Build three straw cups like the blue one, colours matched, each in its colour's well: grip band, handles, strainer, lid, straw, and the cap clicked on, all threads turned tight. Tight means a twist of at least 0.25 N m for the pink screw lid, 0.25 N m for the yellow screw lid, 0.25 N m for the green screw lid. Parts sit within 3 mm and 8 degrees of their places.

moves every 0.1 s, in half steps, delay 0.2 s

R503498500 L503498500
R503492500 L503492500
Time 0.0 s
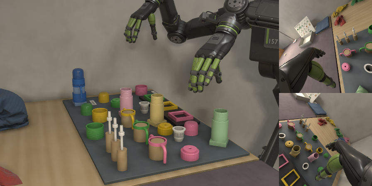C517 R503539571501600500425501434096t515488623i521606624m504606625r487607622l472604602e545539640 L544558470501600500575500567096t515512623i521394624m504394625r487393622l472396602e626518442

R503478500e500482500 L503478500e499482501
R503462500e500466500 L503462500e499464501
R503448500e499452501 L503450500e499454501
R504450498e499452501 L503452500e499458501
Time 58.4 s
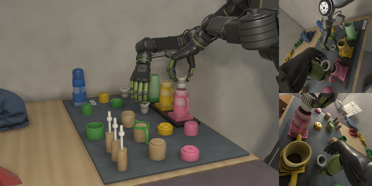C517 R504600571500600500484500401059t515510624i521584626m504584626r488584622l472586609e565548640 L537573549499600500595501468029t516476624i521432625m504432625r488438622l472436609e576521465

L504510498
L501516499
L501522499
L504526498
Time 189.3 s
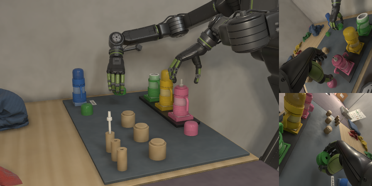C517 R479595595499600500513500401047t515516624i522577625m504578625r488570622l472587610e543533636 L540574538496600497598503481062t515492624i521415626m504415626r487414622l472412609e567522459

R570436527500434497500 L510550453501532499500
R574442528500432500500 L510554453503534497500e549514442
R578450530501434499500 L510556453503532497500e548514449
R584458532501436499500 L509558454501530499500
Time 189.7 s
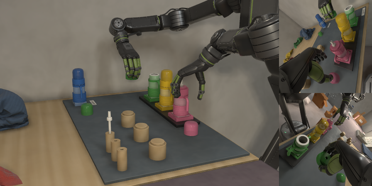C517 R495578601499600500564501423047t515516624i522577625m504578625r488570622l472587610e545524643 L542587526498600499589501454062t515492624i521415626m504415626r487414622l472412609e579524440

R583474531501442499500 L506552463501524499500
R572494527500452497500 L504542477501516499500
R555512522500466497500 L502526489500510500500
R532522512499478499500 L501510496
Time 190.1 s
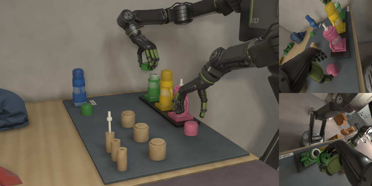C517 R511573608499600500590501457047t515516624i522577625m504578625r488570622l472587610e552519651 L543599518500600500579500439062t515492624i521415626m504415626r487414622l472412609e585525434

R514520502500486500500
R506510500501494499500
hold
hold
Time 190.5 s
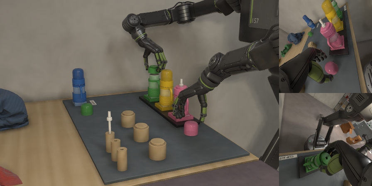C517 R515577610500600500595500468047t515516624i522577625m504578625r488570622l472587610e553519652 L543600518500600500578500437062t515492624i521415626m504415626r487414622l472412609e586525434

hold
Re496486502
Re493476502
hold
Re494480500
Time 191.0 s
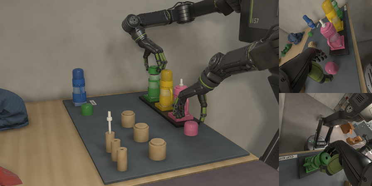C517 R515577610500600500595500468047t515516624i522577625m504578625r488570622l472587610e553518652 L543600518500600500578500437062t515492624i521415626m504415626r487414622l472412609e586525434

hold
Re494480500
R504500498
R503500497
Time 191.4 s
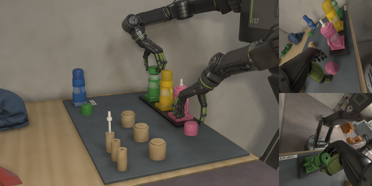C517 R515577610500600500595500467047t515516624i522577625m504578625r488570622l472587610e552514652 L543600518500600500578500437062t515492624i521415626m504415626r487414622l472412609e586525434

R504506496500500497500
R503510497
R503514500
R503512500
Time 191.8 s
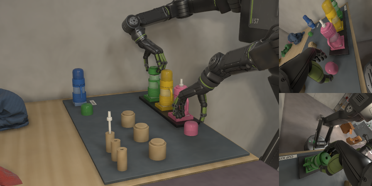C517 R515578609501600500595499468047t515516624i522577625m504578625r488570622l472587610e551513652 L543600518500600500578500437062t515492624i521415626m504415626r487414622l472412609e586525434

R503510497
R503506497
R503502500500510500500
R503500500500534500500
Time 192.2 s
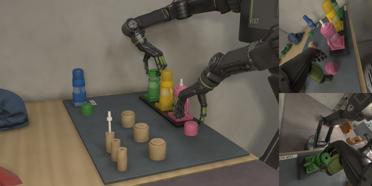C517 R515581609502600500595498468047t515516624i522577625m504578625r488570622l472587610e550514651 L543600518500600500578500437062t515492624i521415626m504415626r487414622l472412609e586525434

R503500500499560501500
R506500500499586501500
R506500500499604501500
R504500501499610501500
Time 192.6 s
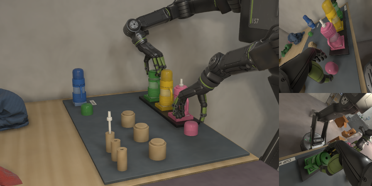C517 R516582609501600500584499446047t515516624i522577625m504578625r488570622l472587610e554512654 L543600518500600500578500437062t515492624i521415626m504415626r487414622l472412609e586525434

R504500501499612501500
R504500501499610501500
R504500501499602501500e561446522
R504500501499582501500
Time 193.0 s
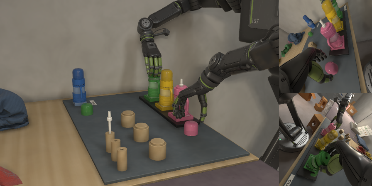C517 R516582609500600499519499402047t514516624i522577625m504578625r488570622l472587610e568501663 L543600518500600500578500437062t515492624i521415626m504415626r487414622l472412609e586525434

R503500503500562500500
R503500503500554500500
R504500501501550501500
R506500500501542501500i498474493m501484496l500501500
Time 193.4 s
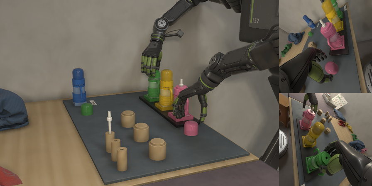C517 R516582610499600499458499409047t514516624i522577625m504578625r488570622l472587610e577492666 L543600518500600500578500437062t515492624i521415626m504415626r487414622l472412609e586525434

R504500498500532500500e500484497
R503500500500528500500
R504500501500528500500
R506500500500528500500
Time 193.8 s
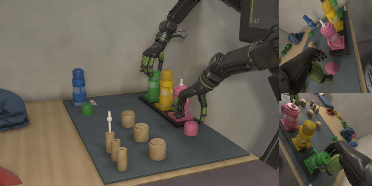C517 R516582609499600499430498429047t514516624i522577625m504578625r488570622l473587610e578486665 L543600518500600500578500437062t515492624i521415626m504415626r487414622l472412609e585525434

R503500500501528501500
R503500500503530500500
R504502501501538499500
R503502500500554500500
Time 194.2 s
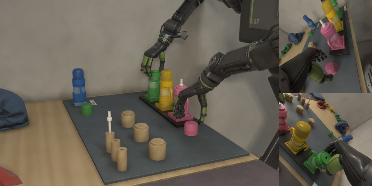C517 R516582609498600500417498445047t514516624i522577625m504578625r488570622l473587610e581490667 L543600518500600500578500437062t515492624i521415626m504415626r487414622l472412609e585525434

R503502500500566500500
R501502499500576500500t506538488
R501502499500594500500
R501502499501588501500
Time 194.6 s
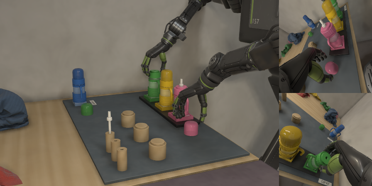C517 R516582609498600500403498477047t514516624i522577625m504578625r488570622l473587610e581494667 L543600518500600500578500437062t515492624i521415626m504415626r487414622l472412609e586525434

R503500500501550501500
R504500498
hold
hold
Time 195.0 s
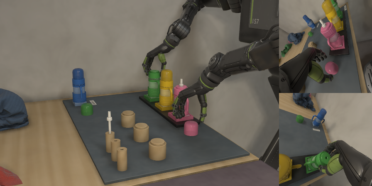C517 R516582609498600501406497533047t516516624i522577625m504577625r488570622l473587610e570501664 L543600518500600500578500437062t515492624i521415626m504415626r487414622l472412609e585525434

R503500500501496499500t502529493i498481496m501489497
R503500500501492499500t501510499i499493499m500496499
R503500500501492499500t500499500i500501500m500501500r500501500
R503500500500490500500t500497500i501503500m500503500r500504500l500503499
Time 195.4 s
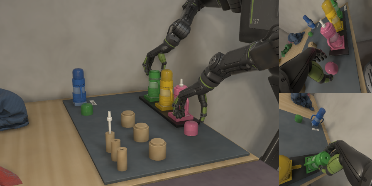C517 R516582609498600501405498532047t516516624i521577625m504578625r488570622l473587610e570501664 L543600518500600500578500437062t515492624i521415626m504415626r487414622l472412609e585525434

R503500500500478500500t499496500i501505500m500505500r500506500l500505498
R504500501503460500500t498490500i500510500m500510500r500513500l500508497
R503498500501434499500t498493500i499510500m500508500r500513500
R503496500501414499500t499497500i499503500m500502500l499503499
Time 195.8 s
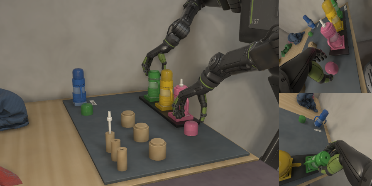C517 R516582609498600501402498522054t517513625i522581625m504581626r488574622l473589609e573500665 L543600518500600500578500437062t515492624i521415626m504415626r487414622l472412609e586525434

R504494501500424500500i500498500l500498501
R503494500499444501500t500501500l500495502
R501496499500456500500i500498500
R500498500500460500500t500501500l500499500
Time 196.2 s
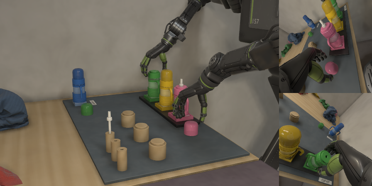C517 R516582609499600501407499464066t515506625i521587625m504587626r488587622l473592608e582492667 L543600518500600500578500437062t515492624i521415626m504415626r487414622l472412609e586525433

R501496499500460500500
R503496500500462500500l499500500e481476491
R503498500501466501500l499502499
R500498500501470501500l499502499
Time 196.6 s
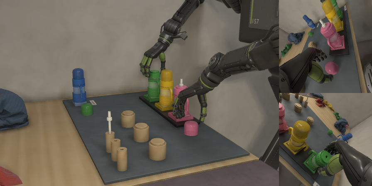C517 R516582609499600500420499441064t515507625i521586625m504586626r488587622l473587610e580488666 L543600518500600500578500437062t515492624i521415626m504415626r487414622l472412609e586525433

R501498499500470500500e500514503
R503496497500470500500l500502499
R504496496500470500500l500502499
R505498497501472499500
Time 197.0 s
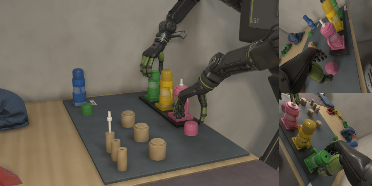C517 R516582610499600500438499421064t515507625i521586625m504586626r488587622l473585610e578488666 L543600518500600500578500437062t515492624i521415626m504415626r487414622l472412609e586525434

R504498498501464499500l500502499
R504500498501438499500
R503498497500414500500l499502499
R501498496500400500500l499503499
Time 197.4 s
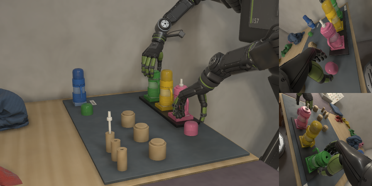C517 R516582610500600500456500410064t515507625i521586625m504586626r488587622l474583611e577491666 L543600518500600500578500437062t515492624i521415626m504415626r487414622l472412609e586525434

R501498496501394499500
R503498497503392500500l499504499
R501498499503392500500
R501498501503392500500e435544456 L504498498
